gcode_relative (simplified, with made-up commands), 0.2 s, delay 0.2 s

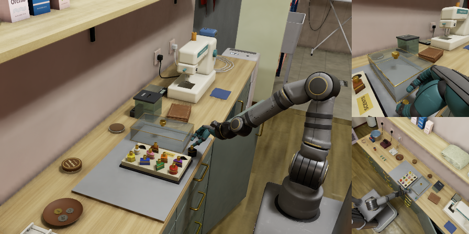R 481 -136 86, 61 37 -71, 50 -86 -2, 16, tips 13 19 104, 13 59 105, 5 36 61. Base. Camera 159 1012 845, 29 -83 -48, -93 -36 6

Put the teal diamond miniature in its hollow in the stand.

G91 G1 X-6.8 Y-39.7 Z-0.4 A0.0 B0.3 C-5.0 S16.1
